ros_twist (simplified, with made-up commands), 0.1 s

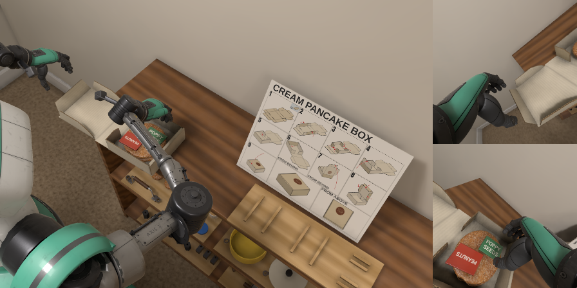R 545 85 855, 1 1 -100, 100 10 1, 61, tips 15 8 125, 21 84 125, 4 85 126, -13 84 121, -28 87 110. L 478 421 898, 8 -1 -100, -100 3 -8, 74, tips 15 -2 125, 21 -91 125, 4 -91 125, -13 -92 122, -28 -94 108. Base. Camera 13 -578 1948, 45 35 -82, 61 -79 0

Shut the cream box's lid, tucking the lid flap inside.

right_twist: {linear: {x: -0.035, y: -0.133, z: 0.030}, angular: {x: 0.07, y: -0.12, z: 0.66}}
right_gripper: {position: 0.066}
right_thumb: {thumb_x: 0.000, thumb_y: 0.000, thumb_z: 0.000}
right_index: {index_x: 0.000, index_y: 0.000, index_z: 0.000}
right_middle: {middle_x: 0.000, middle_y: 0.000, middle_z: 0.000}
right_ring: {ring_x: 0.000, ring_y: 0.000, ring_z: 0.000}
right_little: {little_x: 0.000, little_y: 0.000, little_z: 0.000}
left_twist: {linear: {x: 0.000, y: 0.000, z: 0.000}, angular: {x: 0.00, y: 0.00, z: 0.00}}
left_gripper: {position: 0.074}
left_thumb: {thumb_x: 0.000, thumb_y: 0.000, thumb_z: 0.000}
left_index: {index_x: 0.000, index_y: 0.000, index_z: 0.000}
left_middle: {middle_x: 0.000, middle_y: 0.000, middle_z: 0.000}
left_ring: {ring_x: 0.000, ring_y: 0.000, ring_z: 0.000}
left_little: {little_x: 0.000, little_y: 0.000, little_z: 0.000}
cmd_vel: {linear: {x: 0.000, y: 0.000}, angular: {z: 0.00}}
